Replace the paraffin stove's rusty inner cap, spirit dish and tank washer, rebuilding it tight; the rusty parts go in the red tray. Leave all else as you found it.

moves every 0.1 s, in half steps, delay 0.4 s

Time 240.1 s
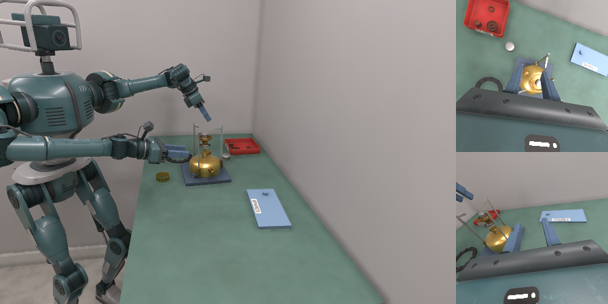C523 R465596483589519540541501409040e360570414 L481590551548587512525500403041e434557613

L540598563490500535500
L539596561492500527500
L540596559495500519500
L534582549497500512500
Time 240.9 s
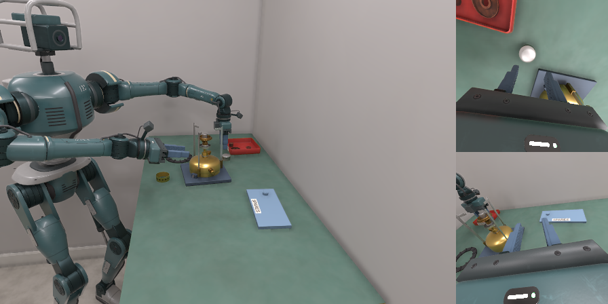C523 R465596483589519540541501409040e360570414 L498632578502600500526500403053e433568617

hold
hold
L501514498
L501530498
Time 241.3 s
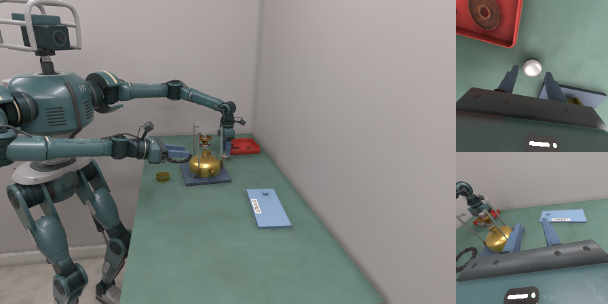C523 R465596483589519540541500409040e360570414 L501639582500600500526500403053e434572614

L500534500
L500526500
L500514500
L500506500500500500460
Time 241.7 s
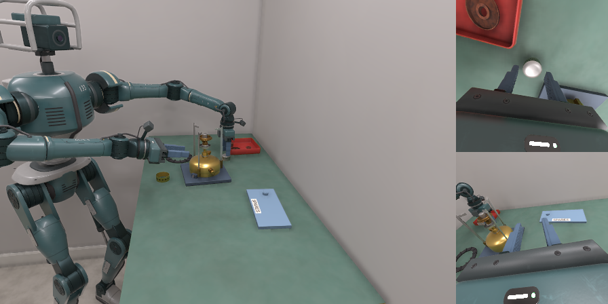C523 R465596483589519540541500409040e360570414 L501641582500600500526500403053e434572614

L499500502500500500460
L500500500500500500460
L500500500500500500460
hold
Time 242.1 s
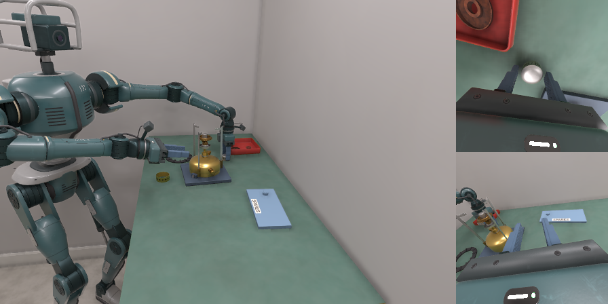C523 R465596483589519540541501409040e360570414 L501645581500600500525500403053e435574613

hold
L499486498
L496470493
L486448482
L478430469
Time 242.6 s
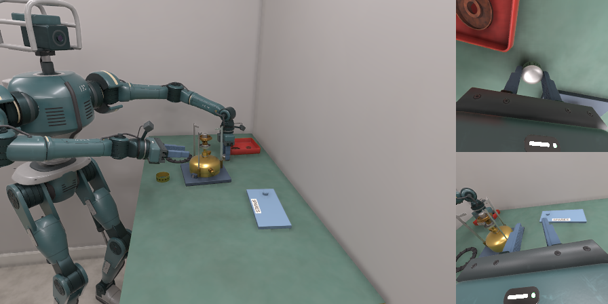C523 R465596483589519540541501409040e360570414 L501645581500600500525500403040e435574613

L470412458
L463404452
L461400447e498464499
L459404445
